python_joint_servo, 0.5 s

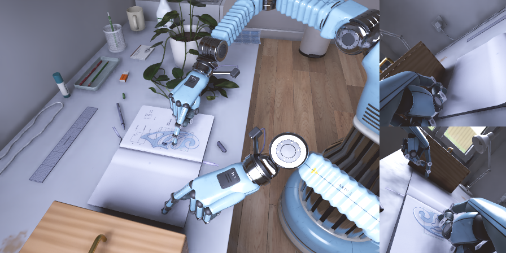R joints 13 99 -13 109 100 -18 -8, 584 -339 760, 9 4 -100, 91 41 10, 0, tips 35 119 85, 32 166 128, 6 62 69, -9 58 63, -21 58 56. L joints 80 29 -53 94 23 -75 59, 693 -83 769, 8 -2 -100, -97 25 -9, 0, tips 34 -119 86, 31 -166 127, 6 -63 69, -9 -58 63, -22 -57 57. Torso joints 189. Camera 821 144 1317, -32 -61 -73, -87 50 -4
right.servo_j([0.229, 1.723, -0.222, 1.896, 1.737, -0.309, -0.145])
right.gripper.move(0.000)
right.move_thumb(0.035, 0.119, 0.085)
right.move_index(0.032, 0.166, 0.128)
right.move_middle(0.006, 0.062, 0.069)
right.move_ring(-0.009, 0.058, 0.063)
right.move_little(-0.021, 0.058, 0.056)
left.servo_j([1.388, 0.505, -0.927, 1.641, 0.393, -1.308, 1.035])
left.gripper.move(0.000)
left.move_thumb(0.034, -0.119, 0.086)
left.move_index(0.031, -0.166, 0.127)
left.move_middle(0.006, -0.063, 0.069)
left.move_ring(-0.009, -0.058, 0.063)
left.move_little(-0.022, -0.057, 0.057)
torso.move(0.189)

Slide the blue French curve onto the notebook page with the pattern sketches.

right.servo_j([-0.032, 1.760, -0.008, 1.871, 1.987, -0.286, -0.389])
right.move_index(0.031, 0.164, 0.129)
right.move_little(-0.021, 0.057, 0.057)
left.servo_j([1.499, 0.596, -0.835, 1.782, 0.577, -1.526, 1.027])
left.move_thumb(0.035, -0.119, 0.086)
left.move_index(0.032, -0.167, 0.127)
left.move_little(-0.021, -0.057, 0.057)
